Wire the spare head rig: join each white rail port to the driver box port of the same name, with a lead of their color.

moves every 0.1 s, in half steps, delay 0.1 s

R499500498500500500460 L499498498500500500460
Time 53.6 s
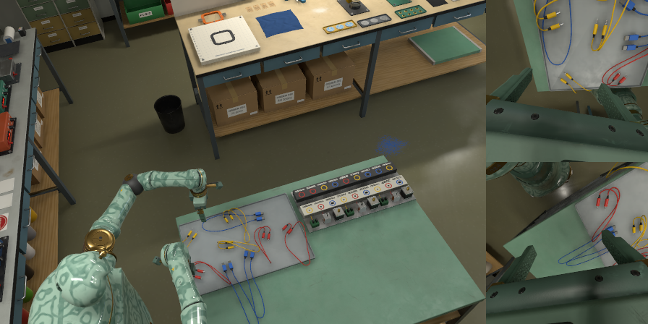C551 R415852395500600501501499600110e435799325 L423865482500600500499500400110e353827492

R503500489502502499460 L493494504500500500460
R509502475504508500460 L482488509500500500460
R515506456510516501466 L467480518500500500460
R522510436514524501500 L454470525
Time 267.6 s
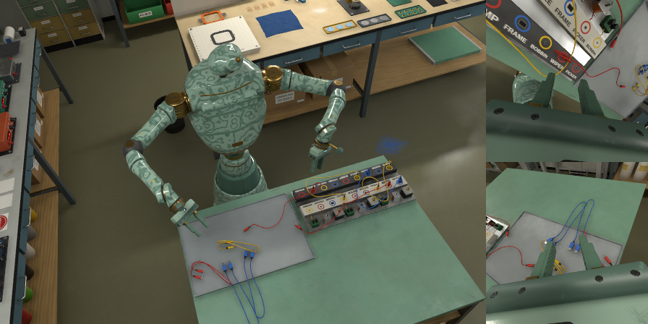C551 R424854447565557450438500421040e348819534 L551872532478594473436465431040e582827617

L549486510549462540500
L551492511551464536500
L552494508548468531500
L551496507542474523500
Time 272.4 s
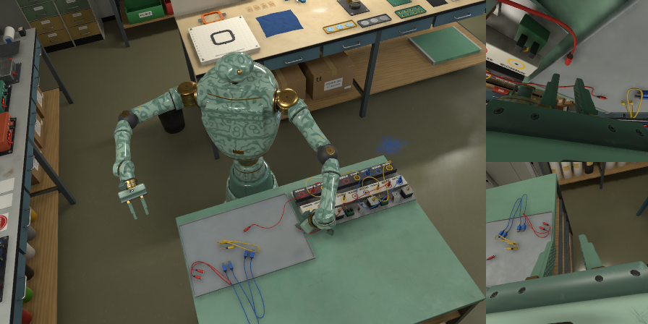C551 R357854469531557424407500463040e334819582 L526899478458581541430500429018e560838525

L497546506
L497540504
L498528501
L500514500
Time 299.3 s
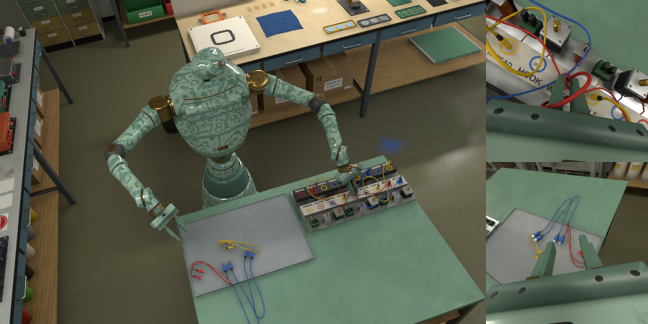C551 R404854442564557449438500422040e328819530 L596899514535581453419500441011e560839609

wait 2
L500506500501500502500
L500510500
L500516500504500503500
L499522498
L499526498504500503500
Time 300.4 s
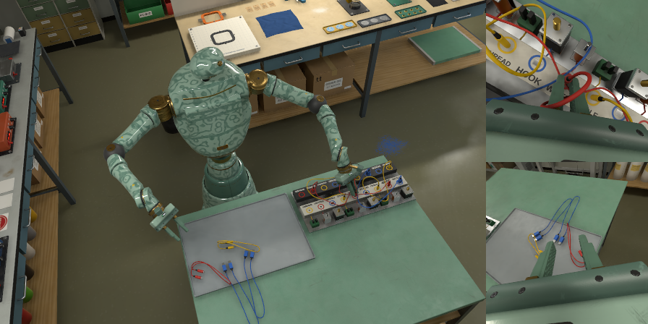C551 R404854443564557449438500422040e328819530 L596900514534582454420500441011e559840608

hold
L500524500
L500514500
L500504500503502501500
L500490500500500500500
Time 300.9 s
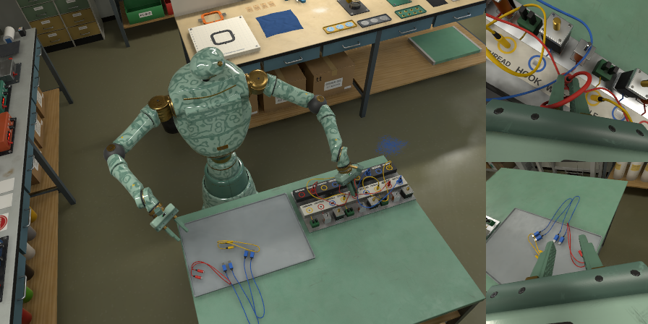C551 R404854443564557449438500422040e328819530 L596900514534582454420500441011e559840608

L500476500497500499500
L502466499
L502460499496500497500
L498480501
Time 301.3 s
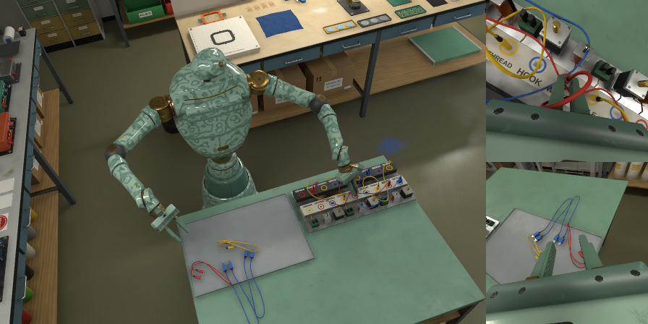C551 R404854442564557449438500422040e328819530 L596897514534582454419500441011e560839609

hold
hold
hold
L500498513
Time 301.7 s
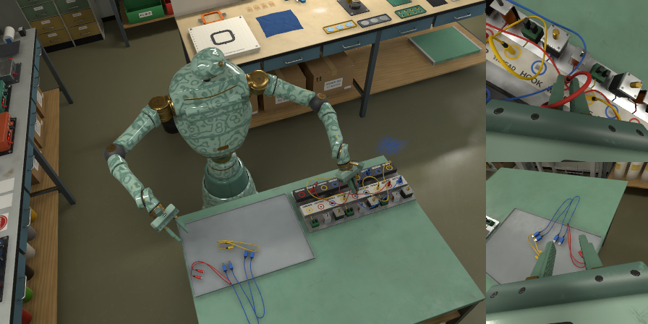C551 R404854442564557449438500422040e328819530 L596894514534581453419500441011e561838609

L502500521497500499500
L504508520
L504516516496500502500
L502520508
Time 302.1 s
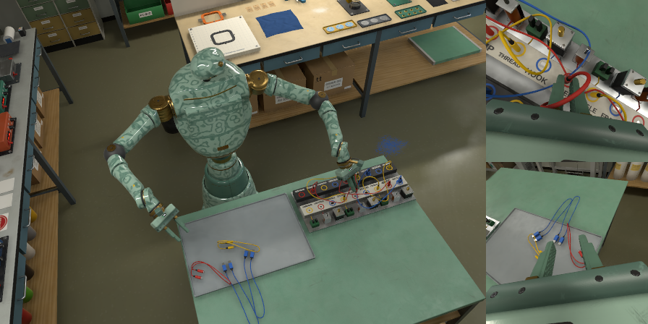C551 R404854442564557449438500422040e328819530 L596895517535581452419500441011e562837613

L499520503
L498512501
hold
hold
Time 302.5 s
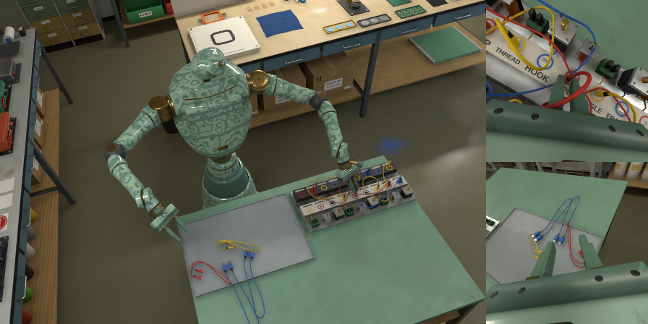C551 R404854442564557449438500422040e328819530 L597898518534580451419498441011e561839613

L496502488
L491498475500500500500
L489498463e491502466
L490498460
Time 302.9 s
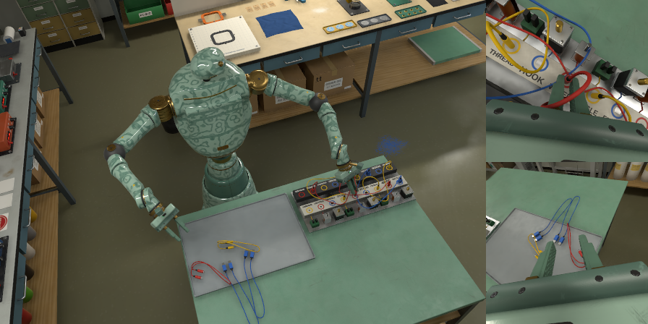C551 R404854442564557449438500422040e328819530 L596898515534580451419498441011e561839611

L491498462
L494498472
L498498496
L505498522
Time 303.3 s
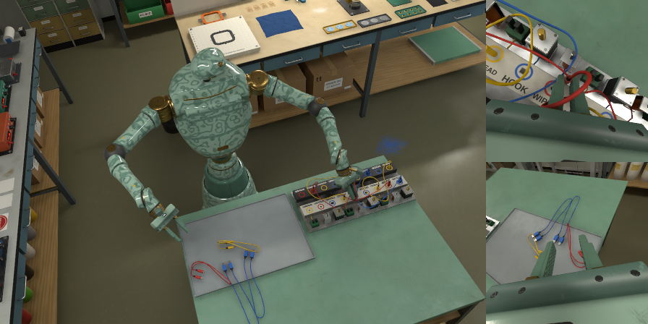C551 R404854442564557449438500422040e328819530 L594898507534580451419498441011e558840604

L508500536
L507498535
L505500522
hold
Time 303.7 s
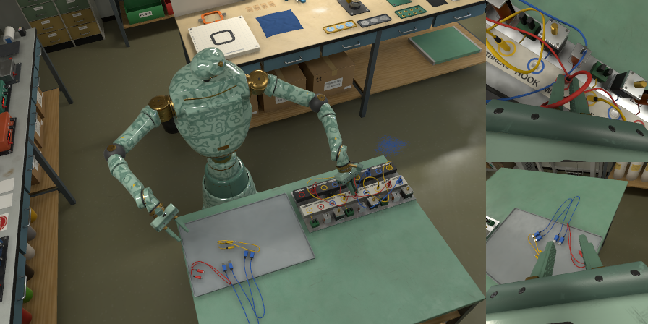C551 R404854442564557449438500422040e328819530 L596898514534580451419498441011e560839609

hold
L500502500
L498506501
L498508501
hold
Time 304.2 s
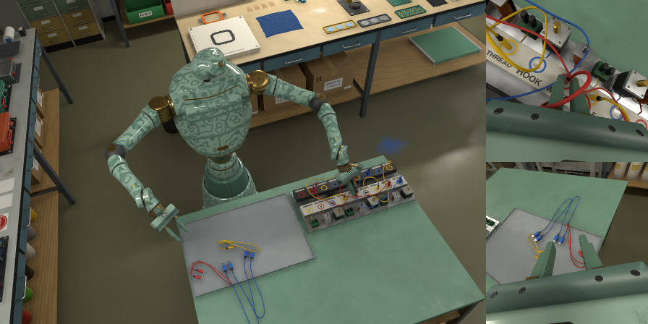C551 R404854442564557449438500422040e328819530 L596898514534580451419498441011e561839610

hold
L500508500
L498512501
L498518501504500503500
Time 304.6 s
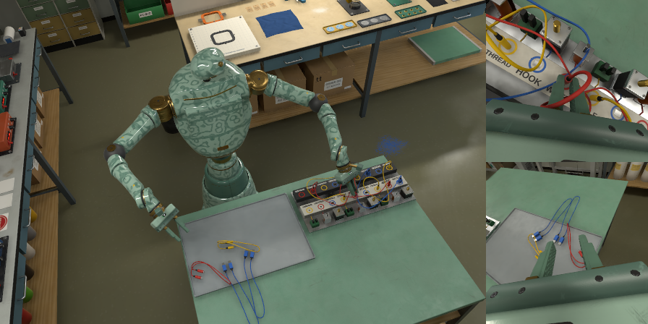C551 R404854442564557449438500422040e328819530 L596899514535580451420498441011e560839610

L498524501505500504500
L500526500506502503500
L500526500505502504500
hold
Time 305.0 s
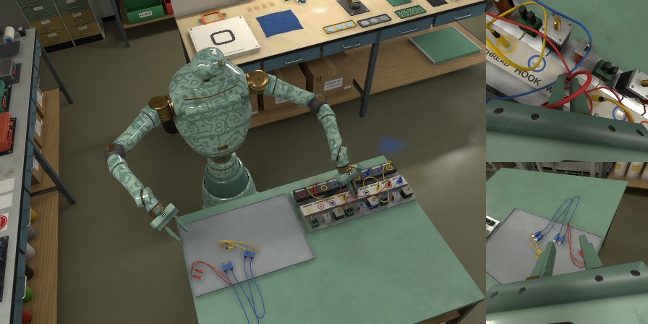C551 R404854443564557449438500422040e328819530 L596900514534580451419498441011e560840609

L498526501506500503500
hold
hold
L498514501502500504500
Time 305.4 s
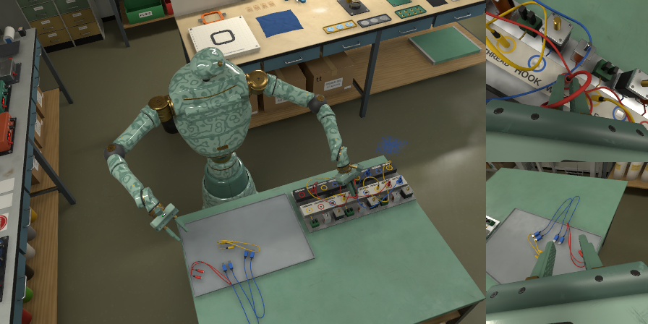C551 R404854443564557449438500422040e328819530 L596900514534581452420498441011e560840609

L498504501500500500500
L498500501
L498496501
hold
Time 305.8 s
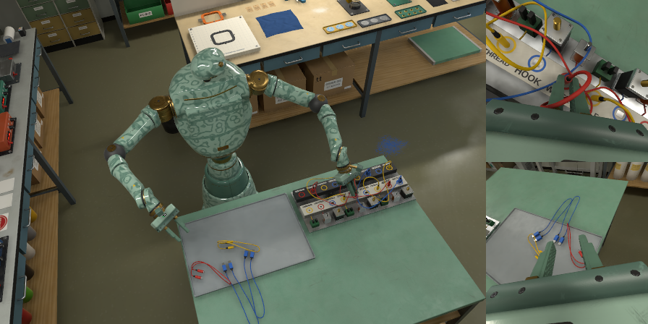C551 R404854442564557449438500422040e328819530 L596900514534580451420498441011e560840610

hold
R488504511500496500500 L500498500498500501529
R473512521500488500500
R455520535501478502500
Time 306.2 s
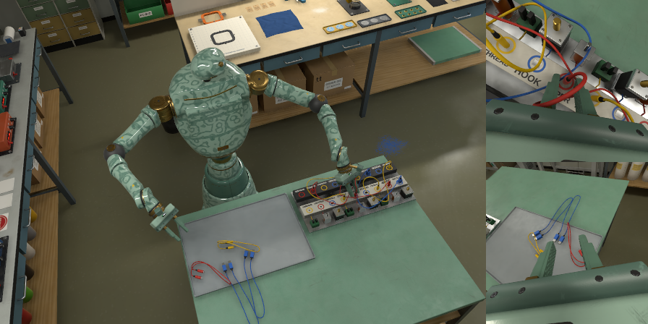C551 R403855444565557450439500420040e328819530 L596900514534580451420498441038e560840609

R446528547502468504500 L498498501
R436532557501456502500 L495486507
R429534566502448499500 L491468516
R429530563500452496500 L485446522
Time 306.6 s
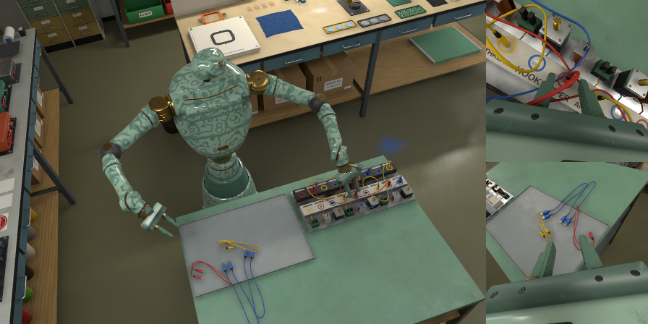C551 R391861453574559468461500408040e321823535 L595899515534580451420498441040e560839610

R438526554500462496500 L481430524
R456520540499474498500 L480414522
R468514529499484498500 L479400516
R483508516 L471396509
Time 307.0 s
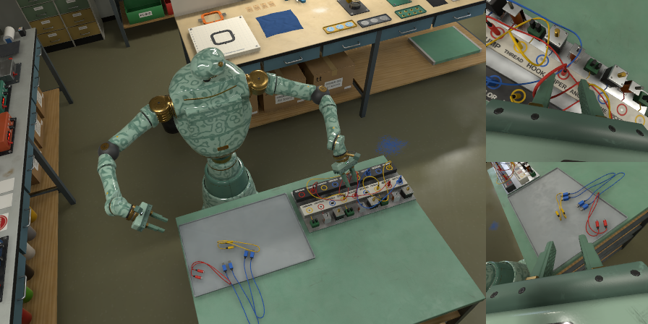C551 R379866463581558487484499401040e317825539 L591883519534580451420498441039e564833617

L459398504e506466503
L445406503e504468500
L436416503e502474492
L436430503e501482488
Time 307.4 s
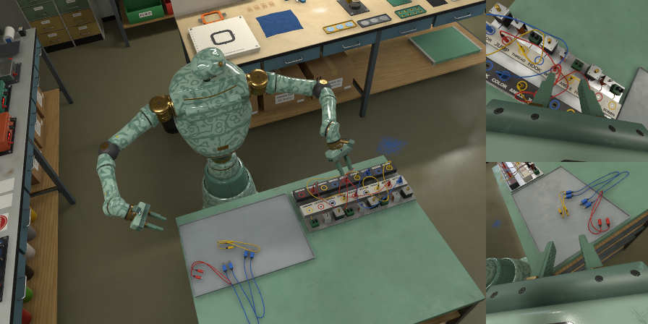C551 R378867464581557488486500401040e316825540 L582863520534580451419498441040e565826619

L442444502e500486487
L455460501
L469472501
L484484500
